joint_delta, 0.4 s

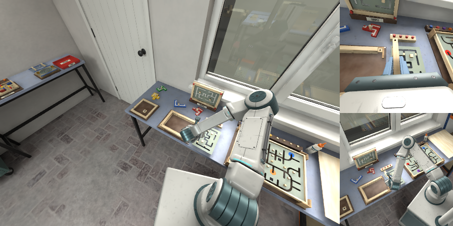R joints 22 73 52 135 46 -95 134, 496 60 90, 67 -39 -64, -32 -92 23, 17. Torso joints 571. Base. Camera -2 167 827, 62 14 -78, 22 -98 0

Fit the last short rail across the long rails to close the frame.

R424551506416524483489483 T498 B500500500
